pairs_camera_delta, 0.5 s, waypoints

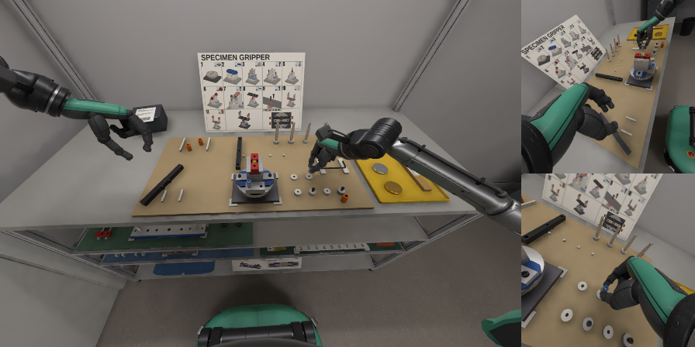R 162 -21 543, -26 65 71, -3 -74 67, 1, tips 15 35 124, 16 58 126, 7 45 64, -10 42 56, -22 41 51. L -296 -56 415, 25 80 54, -68 55 -50, 26, tips 15 -26 124, 24 -67 126, 6 -68 125, -10 -40 66, -21 -39 59. Base. Head -3 40. Camera 455, 1 -67 -75

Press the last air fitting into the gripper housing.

R: position x=-49 y=-31 z=-78 rotation rx=+0.2 ry=+11.4 rz=+13.0 grip=-1 thumb thumb_x=+1 thumb_y=+10 thumb_z=-3 index index_x=+1 index_y=-10 index_z=-3 middle middle_x=+0 middle_y=+0 middle_z=+0 ring ring_x=+0 ring_y=+0 ring_z=-1 little little_x=+0 little_y=+0 little_z=+0 | L: position x=+0 y=+0 z=+0 grip=-1 thumb thumb_x=+0 thumb_y=+0 thumb_z=+0 index index_x=+0 index_y=+0 index_z=+0 ring ring_x=+0 ring_y=+0 ring_z=+0 little little_x=+0 little_y=+0 little_z=+0 | base forward=+0 left=+0 turn_left=+0.0
